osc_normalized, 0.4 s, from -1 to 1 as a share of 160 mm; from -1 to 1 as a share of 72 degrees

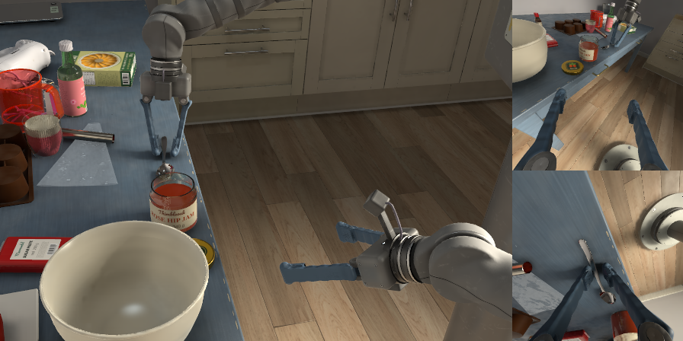R 690 -240 16, 2 26 -97, -100 5 0, 20. L 410 142 74, 62 -61 -50, -70 -71 0, 124. Camera 550 833 694, -4 -83 -56, -100 2 5

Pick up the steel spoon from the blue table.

[0.000, 0.000, 0.000, 0.000, 0.000, 0.000, 0.99, 0.000, 0.000, 0.000, 0.000, 0.000, 0.000, -1.00]
